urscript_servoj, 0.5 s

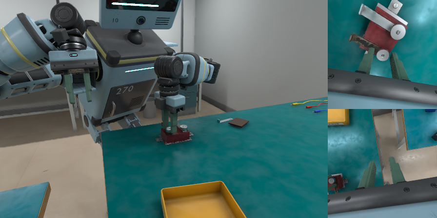R joints 113 74 -39 135 -90 115 76, 409 -369 209, 38 -16 -91, -38 -92 0, 30. L joints 119 -6 -78 81 -99 102 166, 473 -107 57, 0 0 -100, 99 -15 0, 35. Torso joints 256. Base. Camera 913 -550 348, -68 65 -34, 69 72 -2
servoj([1.9723, 1.2955, -0.6833, 2.3648, -1.5794, 2.0144, 1.3327]) # right
rq_move(186) # right
servoj([2.0819, -0.0962, -1.3591, 1.4138, -1.7264, 1.7719, 2.9019]) # left
rq_move(173) # left
set_torso([0.256])
set_base([0.000, 0.000, 0.0000])

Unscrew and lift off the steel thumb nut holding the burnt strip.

servoj([2.1108, -0.0928, -1.3946, 1.4089, -1.6911, 1.7410, 1.9844]) # left
